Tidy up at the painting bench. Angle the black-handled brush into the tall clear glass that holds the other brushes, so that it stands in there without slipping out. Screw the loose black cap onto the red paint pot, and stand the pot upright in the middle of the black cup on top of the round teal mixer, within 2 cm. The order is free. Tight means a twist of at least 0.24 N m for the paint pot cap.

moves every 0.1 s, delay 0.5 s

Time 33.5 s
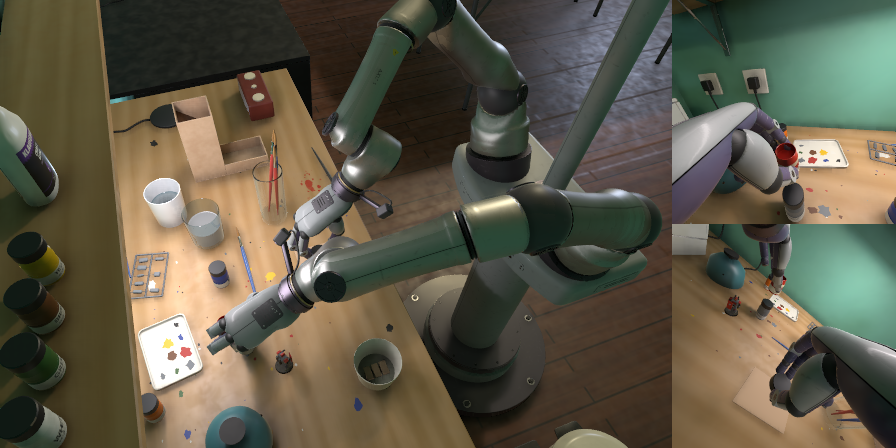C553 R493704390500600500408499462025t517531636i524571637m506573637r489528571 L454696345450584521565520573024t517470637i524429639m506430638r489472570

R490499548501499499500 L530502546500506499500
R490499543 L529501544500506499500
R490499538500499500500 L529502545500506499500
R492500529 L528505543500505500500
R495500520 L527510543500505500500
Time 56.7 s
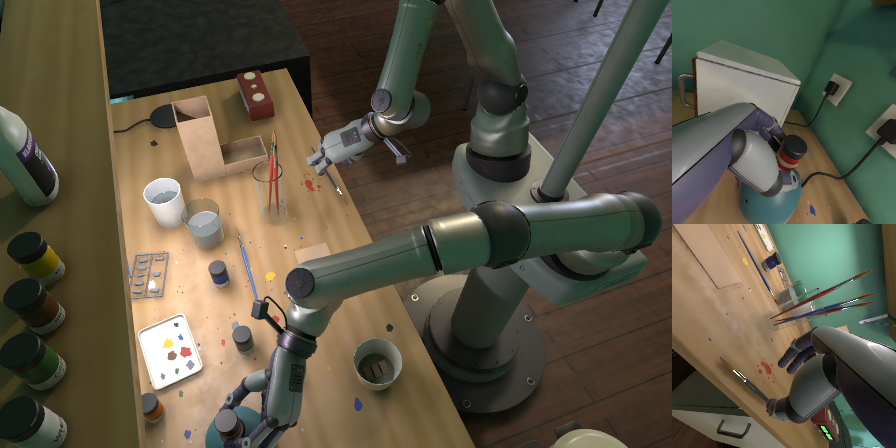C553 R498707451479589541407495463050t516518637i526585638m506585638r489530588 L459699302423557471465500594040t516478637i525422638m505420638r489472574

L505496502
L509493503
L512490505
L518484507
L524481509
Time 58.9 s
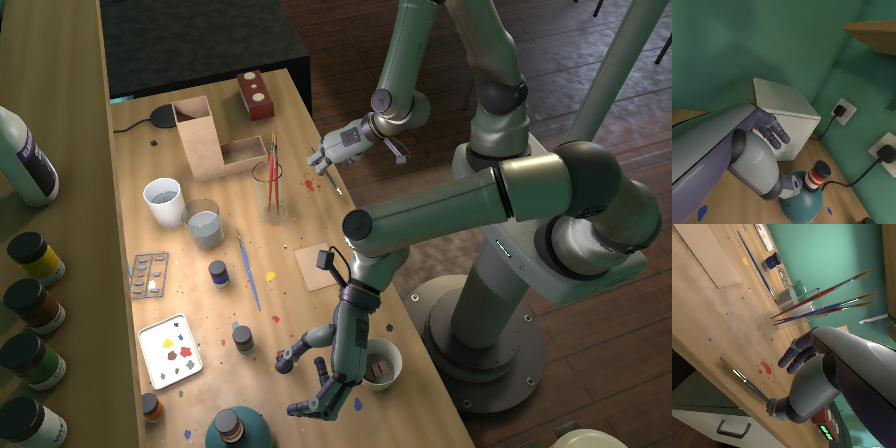C553 R498707451479589542407495463050t516518637i526585638m506585638r489530588 L483680311423557471465500594052t516483637i526415637m505414638r489469588

Rt500496499m500495492
Ri500501500
hold
hold
hold
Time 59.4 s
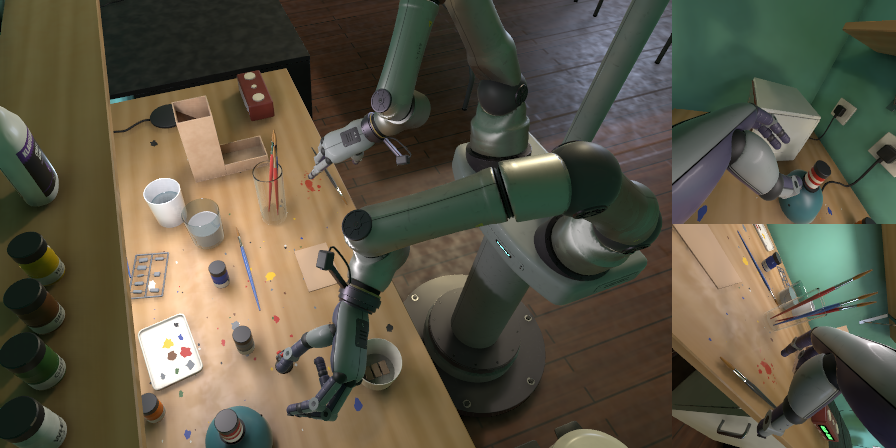C553 R498707451479589542407495463068t517492637i528611638m506541606r489530588 L483680311423557471465500594052t516483637i526415637m505414638r489469588

hold
hold
hold
hold
hold
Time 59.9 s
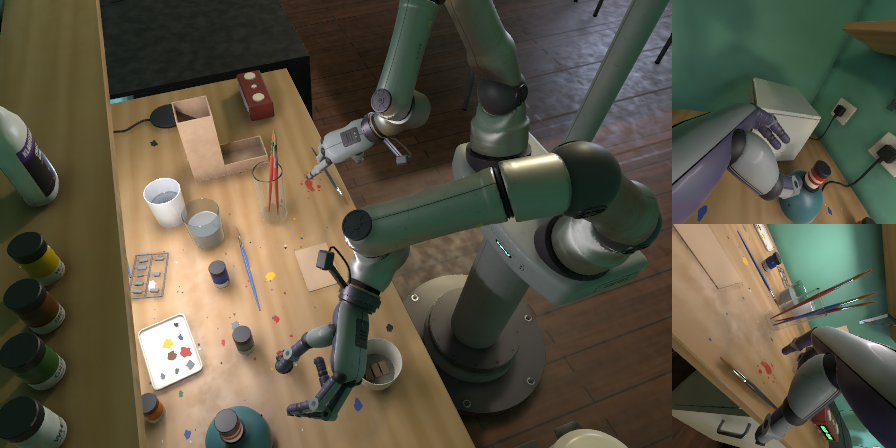C553 R498707451479589541407495463072t517488636i528615637m505536599r489530588 L483680311423557471465500594052t516483637i526415637m506414638r489469588

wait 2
R500501500
Rt500508501i500495501
R500502500t500513501i499489501
R500503500t500516501i499486501
R499503501t500513500i499489500
R499504501t500510496i499490499
R500504500t500511488i499490492
R500504499t500514480i499489485
R500504500i499488477
R500504500t500510488i500489483
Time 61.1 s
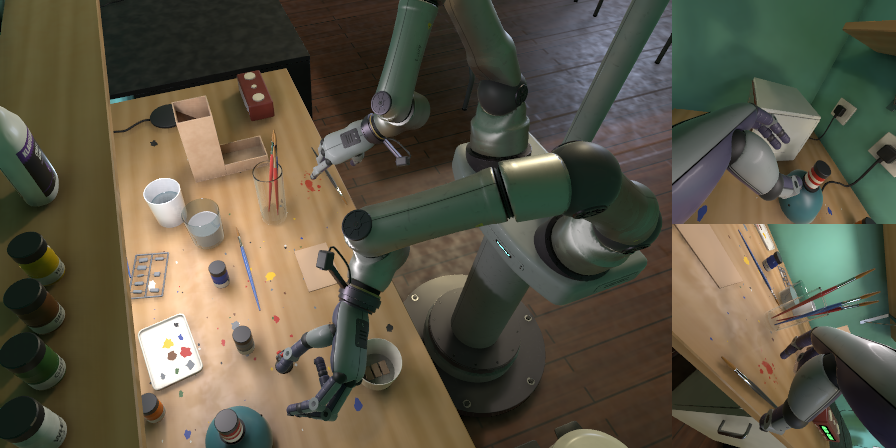C553 R498708451479588542407495463051t517502637i527602639m506536599r489530588 L483680311423557471465500594052t516483637i526415637m506414638r489469588

R500504500t500509494i499489490
R499504500t500510496i499490497
R499504501t500504498i500494499
R500504500t500504499i500494499
R500504500t500499500i500498499
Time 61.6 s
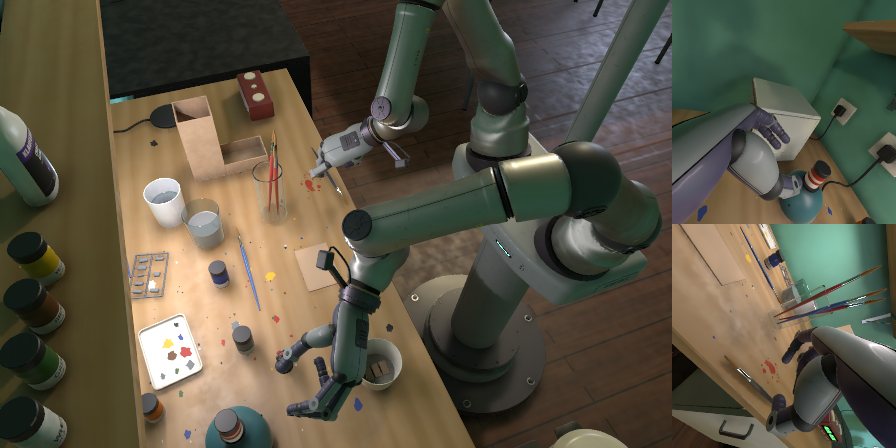C553 R498710452479589542407495463024t517520618i526585620m505536599r489530588 L483680311423557471465500594052t516483637i526415637m505414638r489469588

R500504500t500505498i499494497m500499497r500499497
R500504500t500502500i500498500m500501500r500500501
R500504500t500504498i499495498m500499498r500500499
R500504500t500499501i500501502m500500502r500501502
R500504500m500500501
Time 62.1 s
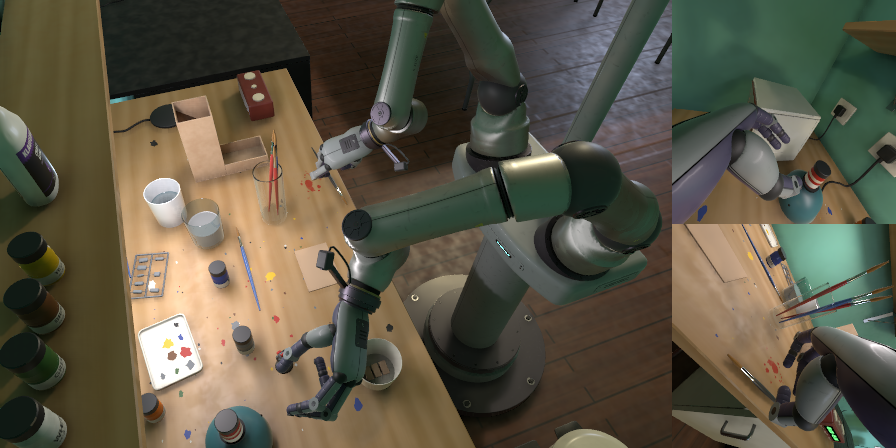C553 R498713452479589541407495463008t517530613i525573614m505536599r489530588 L483680311423557471465500594052t516483637i526415637m505414638r489469588

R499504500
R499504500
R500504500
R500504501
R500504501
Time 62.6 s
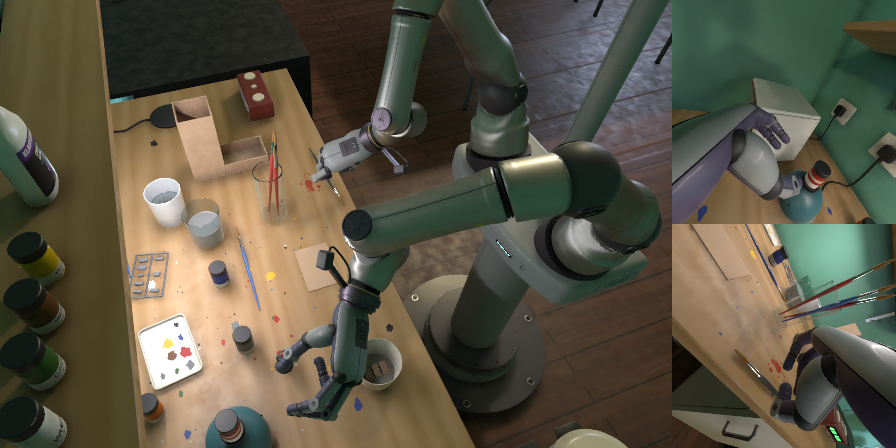C553 R498715452479589542407495463003t517533612i525569613m506536598r489531588 L483680311423557471465500594052t516483637i526415637m505414638r489469588

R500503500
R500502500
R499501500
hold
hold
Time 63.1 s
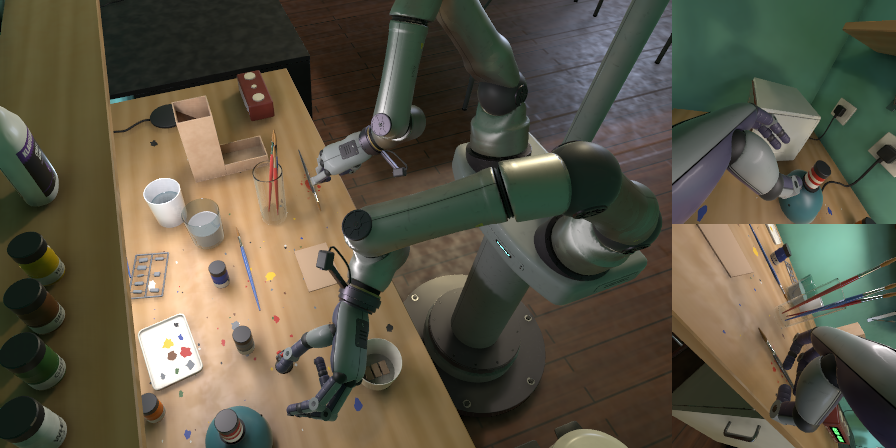C553 R498717452479589541407495463005t517532613i525570614m505536598r489531588 L483680311423557471465500594052t516483637i526415637m505414638r489469588

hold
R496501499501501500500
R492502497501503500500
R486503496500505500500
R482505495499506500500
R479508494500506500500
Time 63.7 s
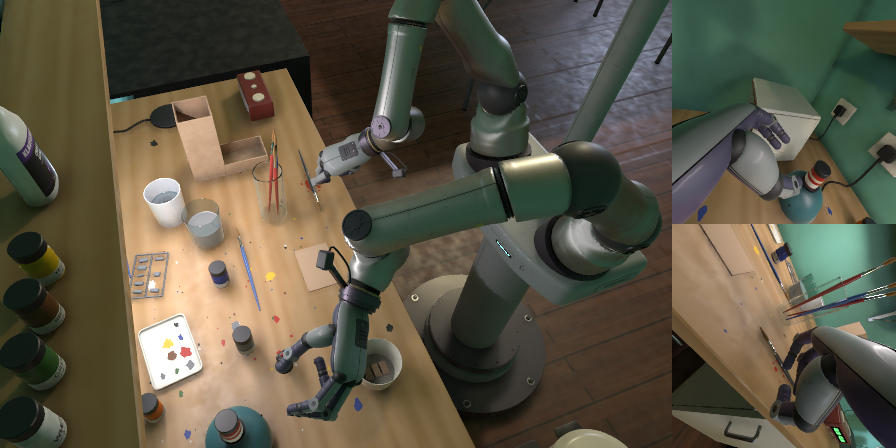C553 R497718452479589542407495463005t517532613i525570614m506536598r489531588 L483680311423557471465500594052t516483637i526415637m505414638r489469588

R479510493500506500500
R483512494500505500500
R489512496500503500500
R494510498
R498508500
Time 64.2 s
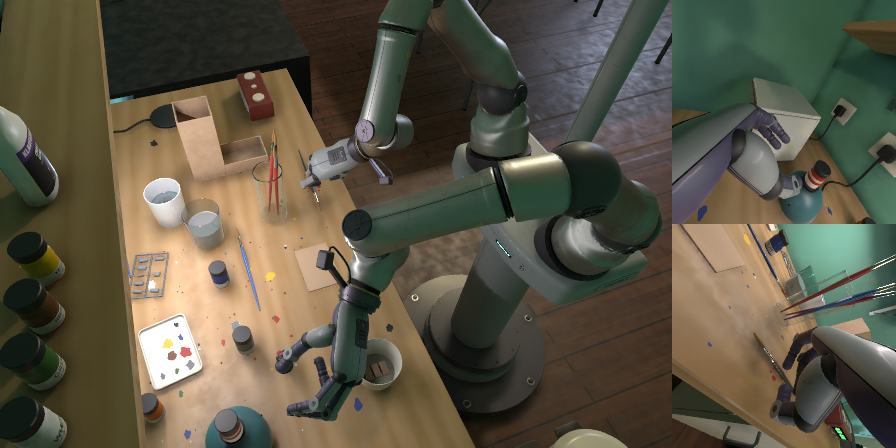C553 R491720450482588543404495471005t517532613i525570614m506536598r489531588 L483680311423557471465500594052t516483637i526415637m505414638r489469588

R500505500
R501504500
Ri500501501
hold
Ri500502502
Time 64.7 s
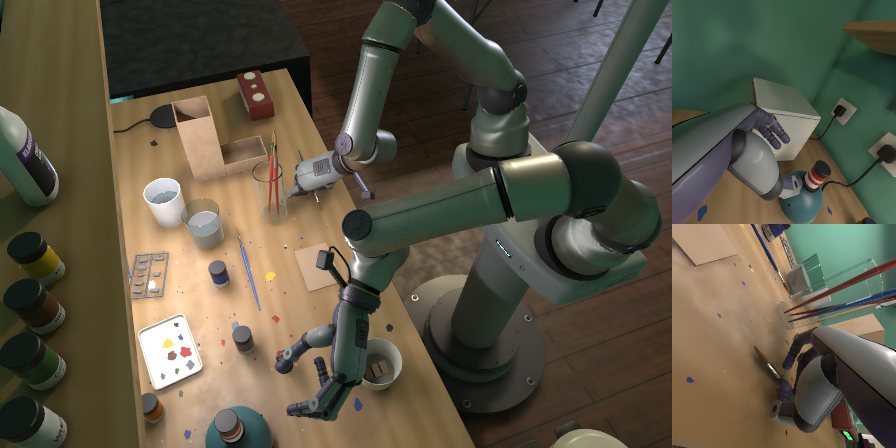C553 R484726448486588545403496477005t517532613i525570614m506536598r489531588 L483680311423557471465500594052t516483637i526415637m506414638r489469588

hold
Rt500503500i500499502
R501502500t500505500i500497502
R501500500i500496501
Rt500504500i500496501
Ri500495501
R501501500i500496501
Rt500502500i500495501
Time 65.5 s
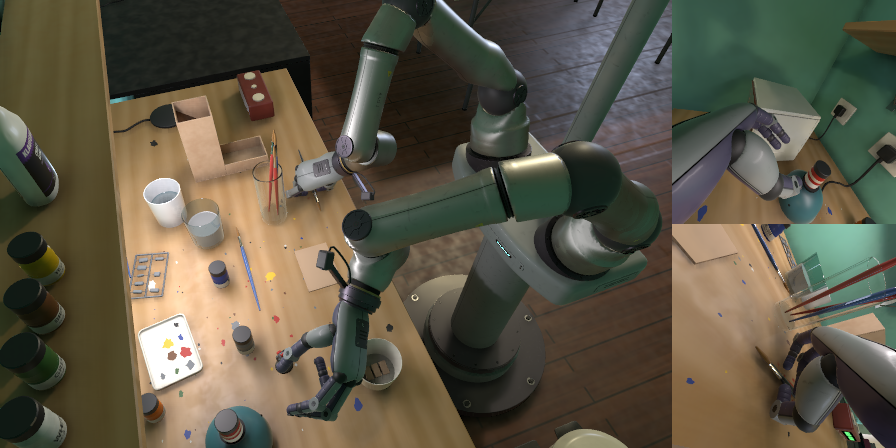C553 R484726448485588544403495477004t517533613i525569613m506536598r489531588 L483680311423557471465500594052t516483637i526415637m506414638r489469588

Rt500503500i500495500
Rt500503500i500495500
Rt500501499i500498500
Ri500500499m500500499r500499499
Rt501503497i500498498m500498495r500498495
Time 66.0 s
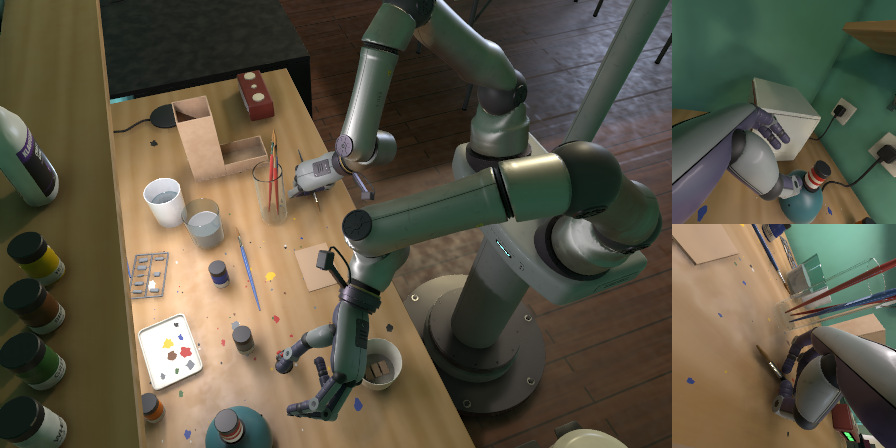C553 R484726448485588544403495477000t517538613i524563614m505536598r489531588 L483680311423557471465500594052t516483637i526415637m505414638r489469588

hold
R500499500t500502499i500498500m500498495r500499495
R500497500m500498495r500499495
R500494501i500498500m500498495r500499495
R500490501m500499496
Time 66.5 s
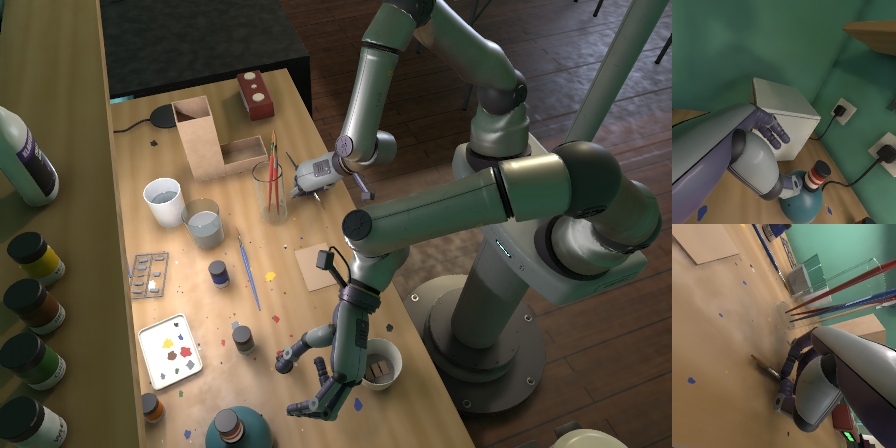C553 R484726448485588544403496477000t517539613i524558614m505536598r489531588 L483680311423557471465500594052t516483637i526415637m505414638r489469588

R501487502r500500498
R501485502
R501484503
R500485503
R500489502
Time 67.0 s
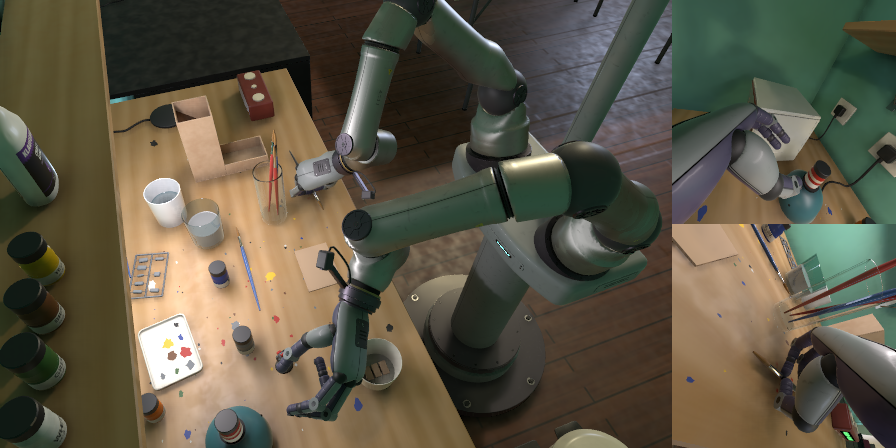C553 R484725448485588545403496477000t517540613i524559614m506533590r489528580 L483680311423557471465500594052t516483637i526415637m506414638r489469588

R500493501
hold
R500498500
R500499500
hold
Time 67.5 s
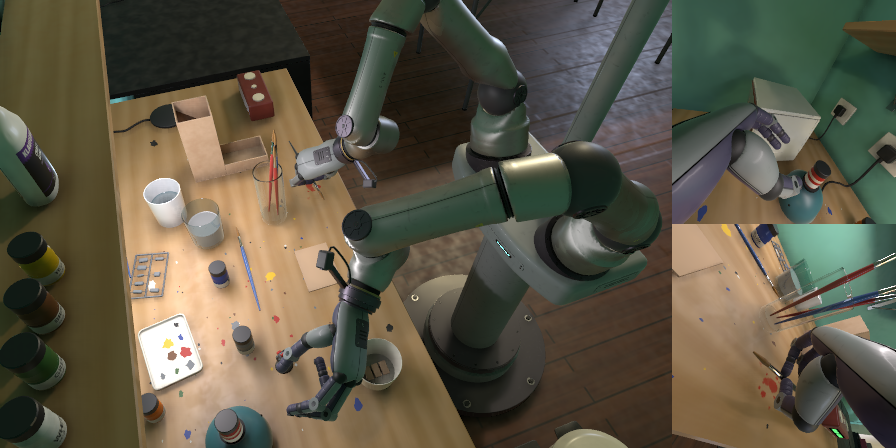C553 R485717449485588545403496477000t517540613i524559614m505533588r489528578 L483680311423557471465500594052t516483637i526415637m505414638r489469588

hold
R499495503497501501500
R497488506494502502500
R495480509489502503500
R493475511484503505500
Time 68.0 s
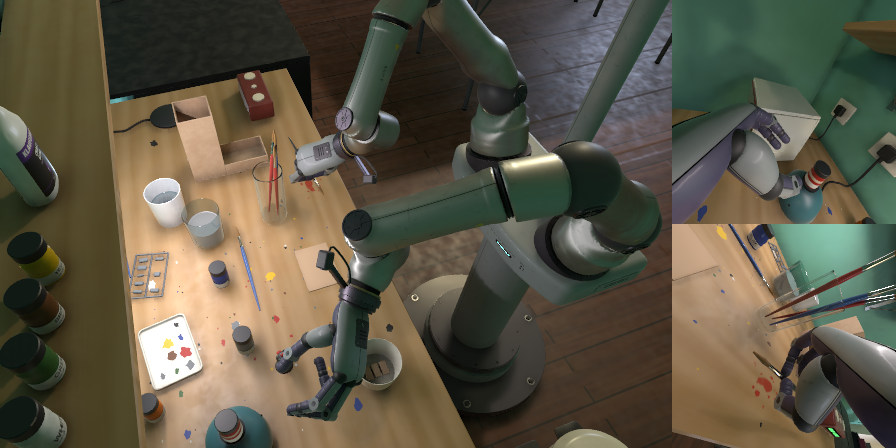C553 R485715449485588545403496477000t517540613i524559614m505533588r489528578 L483680311423557471465500594052t516483637i526415637m506414638r489469588

R491470511479503506500
R490468510476503505500
R490466509475503505500
R488467507475502505500
R487467505474501504500
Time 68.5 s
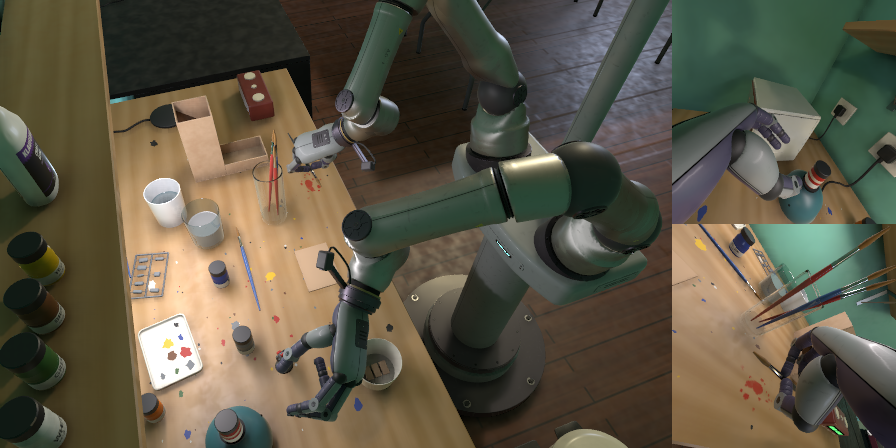C553 R483709452483593534403489480000t517540613i524559614m505533588r489528578 L483680311423557471465500594052t516483637i526415637m505414638r489469588

R488468503474501502500
R488468501475500501500
R486468500476498500500
R486468498477496499500
R486468496478495498500
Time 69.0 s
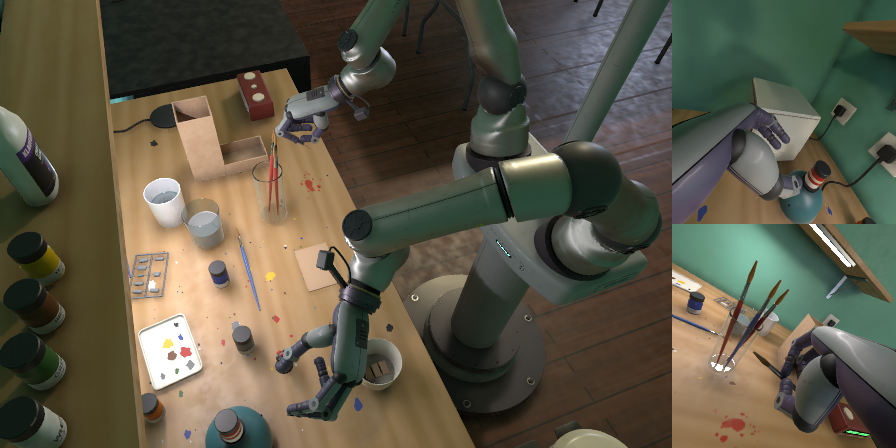C553 R476691455475596491404474494000t517540613i524559614m506533588r489528578 L483680311423557471465500594052t516483637i526415637m506414638r489469588

R486468494479494496500
R485468492480492494500
R485469489482490493500
R486471488484490492500
R486472485486488490500
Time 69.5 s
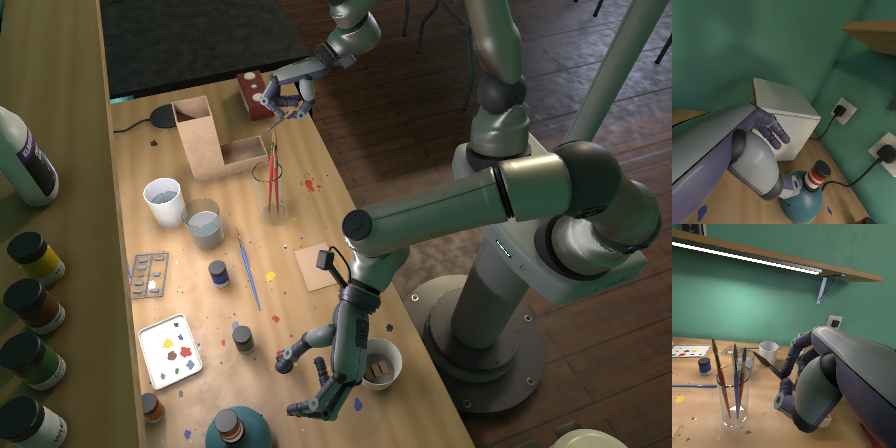C553 R470673453477583449403474503000t517540613i524559614m505533588r489528578 L483680311423557471465500594052t516483637i526415637m505414638r489469588

R487473482488487489500i500497498m500500498r500500499
R489475479491486488500m500500497r500500497
R491476475493485488500t500502498m500499496r500500496
R493482473496486488500i500496498m500499495r500500495
R497488474499488488500m500499495r500500495
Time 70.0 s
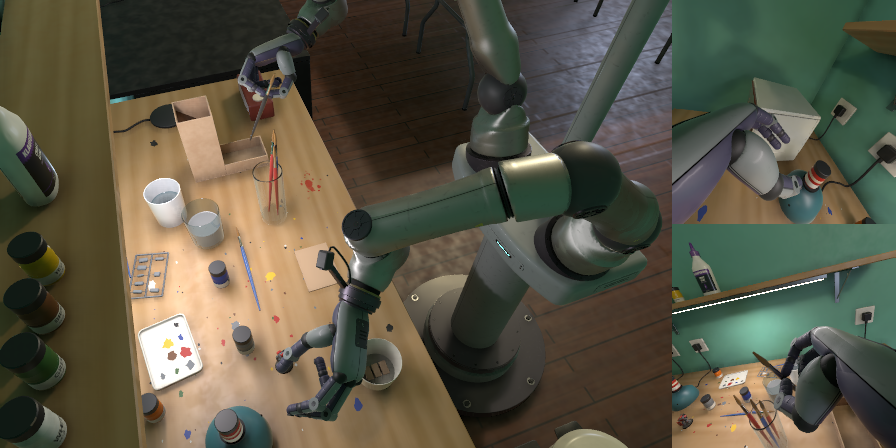C553 R463656446498563422401487492000t517540613i524559614m505533588r489528578 L483680311423557471465500594052t516483637i526415637m506414638r489469588

R500494479501490490500m500500496
R502497483501493492500m500500497
R502499488501495494500
R501500492501497497500i500497498
Rt500501499i500498499m500500502r500500501
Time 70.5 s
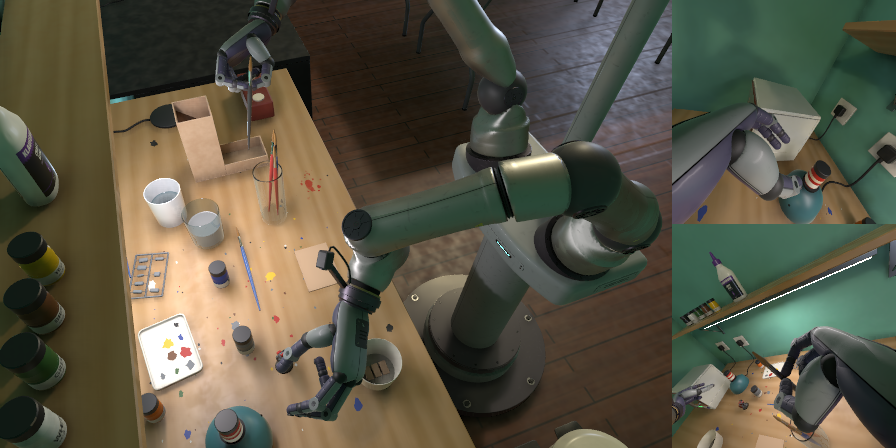C553 R459644433532550419406508467000t517540613i524558614m506532583r489528574 L483680311423557471465500594052t516483637i526415637m505414638r489469588

Rm500500505r500500503
Rm500501506r500500505
Rm500501505r500500505
R500500500
R500503499500500499500
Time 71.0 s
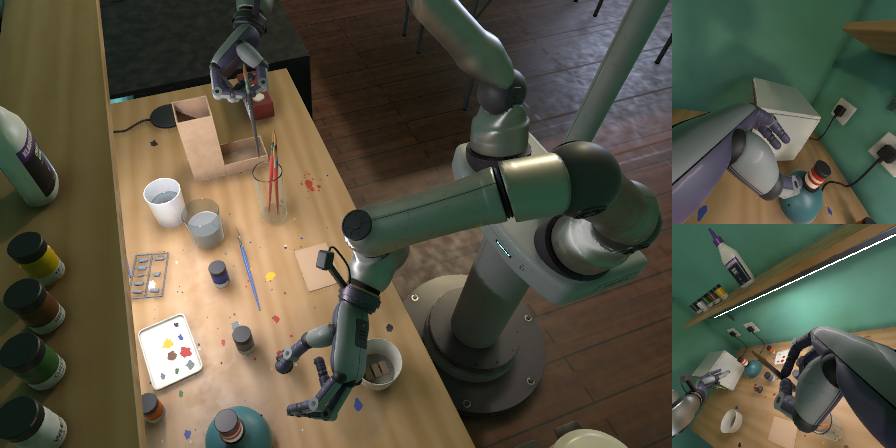C553 R461643426546547425411519458000t517540613i524558614m505532580r489528571 L483680311423557471465500594052t516483637i526415637m505414638r489469588

R499508498t499501498m500500502r500500502
R498515497500500498500
R497520497500500497500
R497527497501500495500
R496532497501500495500
